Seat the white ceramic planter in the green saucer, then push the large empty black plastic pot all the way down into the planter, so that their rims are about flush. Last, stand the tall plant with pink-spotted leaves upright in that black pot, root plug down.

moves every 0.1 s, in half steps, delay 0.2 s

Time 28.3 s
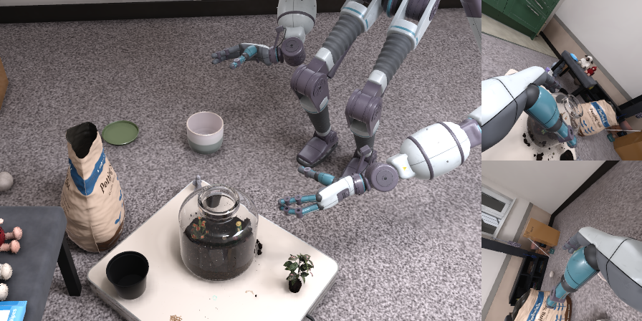C545 R495764651415511449454532583119t521486652i530630654m506630655e565694746 L548776508414527544544492590119t521513652i530370654m506370654e703715544

hold
R500506500e525504496 L500506500
R502518501e565514489 L502520501e502512488
R504534501e592528482 L501538503e504524478
R504548501e594538474 L502554501e502536477
R499558502e586544467 L500560500e498542482
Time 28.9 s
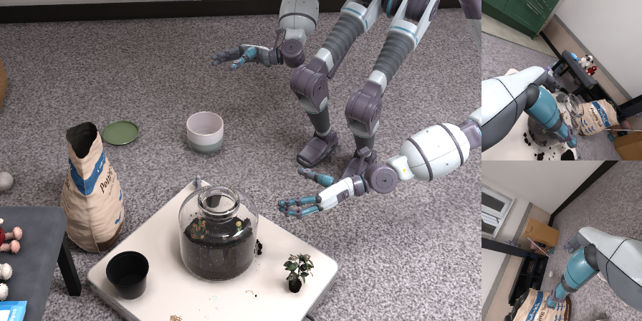C545 R495767651415511449454532583119t521486652i530630654m506630655e571695745 L549779508414527544544492590119t521513652i530370654m506370654e703716543

R499556502501500498500e571540468 L500554500e499542485
R502546501e554536475 L500544500e502540488
R502542501e549534475 L499540497e503540486
R500542500e551536471 L499540497e503540486
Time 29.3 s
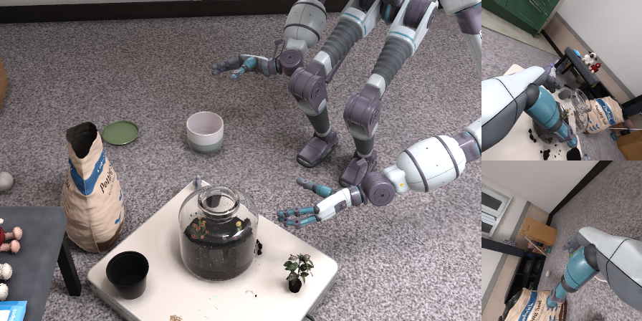C545 R495778651415511449454532583119t521486652i530630654m506630655e588703739 L549790508415527544544492590119t521513652i530370654m506370654e703724539

R499538497499500502500e556536467 L499536497e505538485
R499524497e556530467 L499524497e509532486
Re551516471 L498508499e507516487
Le503502492
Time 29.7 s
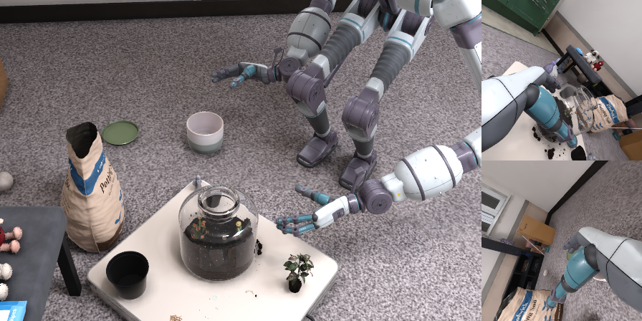C545 R495787651415511449454532583119t521486652i530630654m506630655e598711733 L549798508415527544544492590119t521513652i530370654m506370654e703733537

hold
hold
hold
R499510504504496499500t500502501i500498501m500498500e483498513
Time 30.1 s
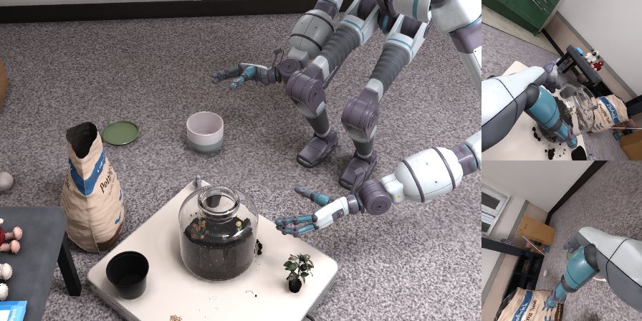C545 R495787651415511449454532583119t521486652i530630654m506630655e605712730 L548798508415527544544492589119t521513652i530370654m506370654e704734535

R497518508506490500500t500505501i500495501m500494500e460494528
R496520511513482500500t500508501i500492501m500491500e433486546 L500500500
R494518511518478502500t500510501i500490500m500490500e431480550
R493516513522472504500t500511500i500490500m500489500e450476539
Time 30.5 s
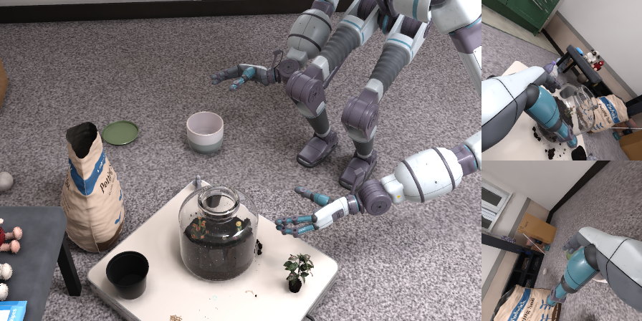C545 R495789651417512445450530582116t522490653i530626655m506627654e601712732 L548798508415527544544492589119t521513652i530370654m506370654e704735535

R494518511522470504500t500511500i500490500m500489500e464472534
R496516511522468504500t500511500i500490500m500489500e456470535
R494516511523468506500t500511500i500489500m500489500
R493516513523468506500t500511500i500489500m500489500
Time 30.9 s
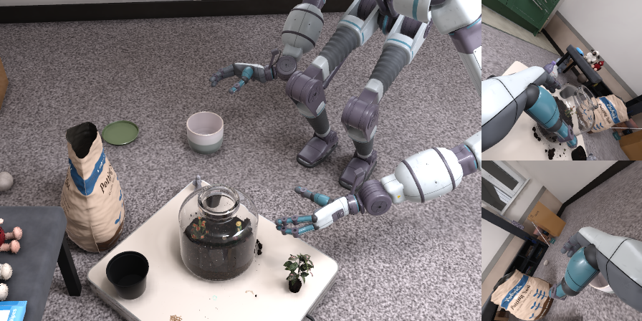C545 R494793653429520432434516574089t522503653i530613655m506613654e590707741 L548798508415527544544492589119t521513652i530370654m506370654e704735535

R492516510521468507500t500511500i500489500m500489500
R495516509520466509500t500510500i500489500m500488500
R494518511520466509500t500509500i500489500m500488500
R494518511522468510500t500509500i500489500m500489500
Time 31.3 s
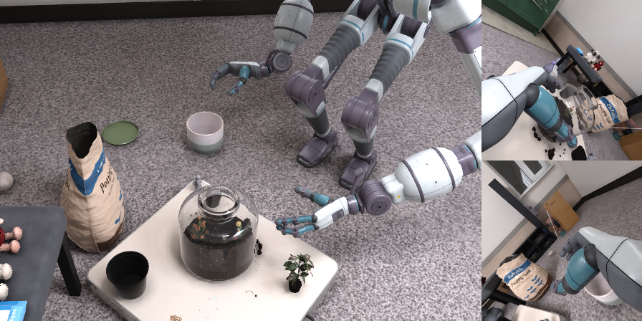C545 R493796654445528421419502558063t522516653i530599655m506600655e578702748 L548798508415527544544492589119t521513652i530370654m506370654e704734535

R492520510521470512500t500509500i500495500m500495500
R495522509521470514500t500499500m500499500
R494524511522470514500t500508498i500493498m500496499
R493528513524474515500t499500500i500498500m500498500
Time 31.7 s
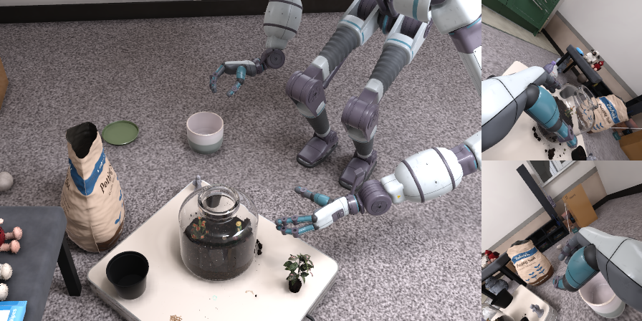C545 R493801656461537416408488538041t522527653i530588655m506588655e564698752 L548798508415527544544492589119t521513652i530370654m506370654e704734535

R493532513526478516500t500501500i500499500m500499500
R495538513530484517500t501510498i500495499m500497499e482510496
R496546516534494518500t500501500i500501500m500501500e512518491
R498550516534506517500
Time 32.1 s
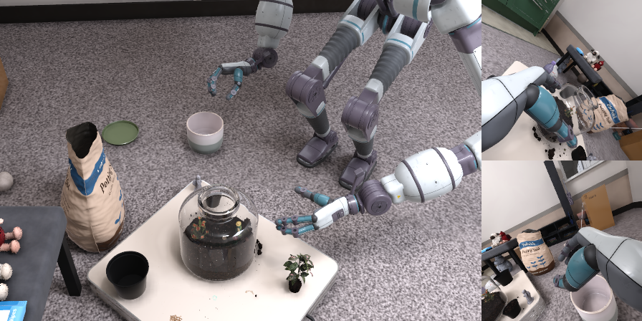C545 R492807659471548417405472517038t521528653i530586654m506587654e554697754 L548798508415527544544492589119t521513652i530370654m506370654e704734535

R499554515534514512500m500502501
R502556513531520509500
R502562513530524506500
R509570505531524503500
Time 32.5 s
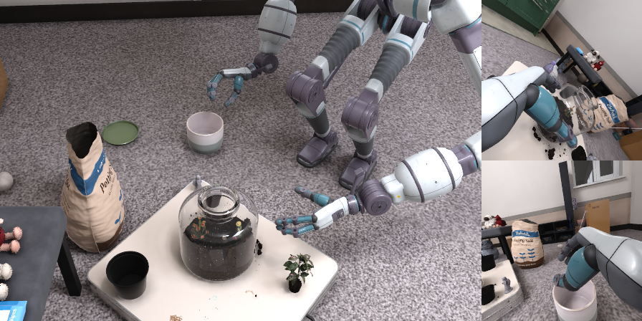C545 R491818662462562432410459513037t521529653i530586654m506587654e561703750 L548798508415527544544492589119t521513652i530370654m506370654e704735535

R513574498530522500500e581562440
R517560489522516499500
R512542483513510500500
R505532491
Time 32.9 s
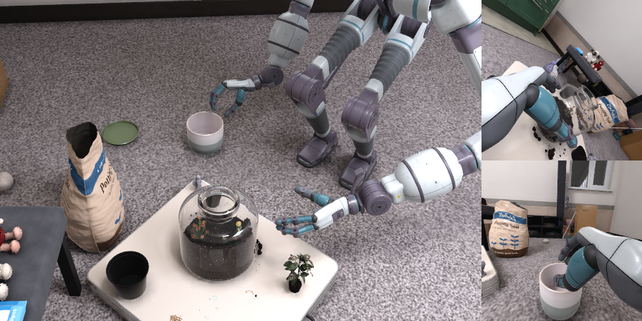C545 R492833664451573452413454518037t521529653i530586654m506587655e579714740 L548798508415527544544492589119t521513652i530370654m506370654e704735535

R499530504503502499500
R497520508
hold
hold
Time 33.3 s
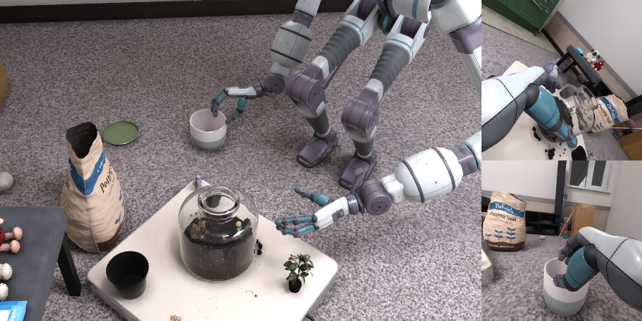C545 R493840663450575457414453519037t521529653i530586654m506587655e583721734 L548798508415527544544492589119t521513652i530370654m506370654e704735535

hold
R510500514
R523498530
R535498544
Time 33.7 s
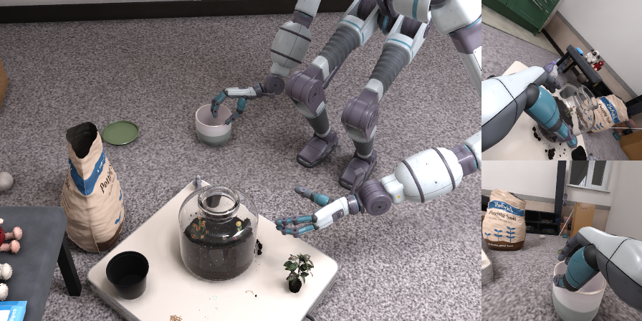C545 R493840663450575457413454519037t521529653i530586654m506587655e582721734 L548798508415527544544492589119t521513652i530370654m506370654e704735535

R538502548
R530522536
R515542518
R501554503e476538479
